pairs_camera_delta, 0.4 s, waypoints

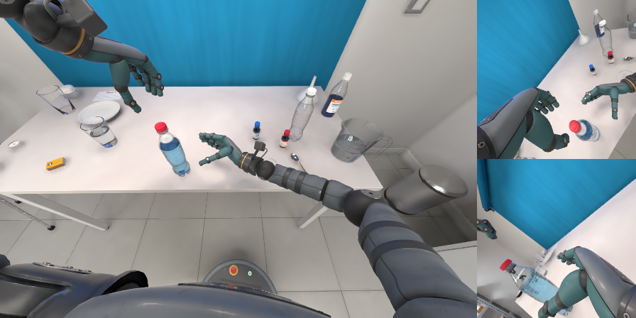R -121 -36 535, -99 11 -8, -13 -81 58, 96, tips 15 -12 123, 21 106 124, 4 106 125, -12 107 122, -28 104 102. L -215 -143 375, 0 60 80, -36 74 -56, 56, tips 15 -11 124, 21 -82 125, 4 -82 125, -13 -83 122, -27 -85 110. Camera 530, 0 -60 -80

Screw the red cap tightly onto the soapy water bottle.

done
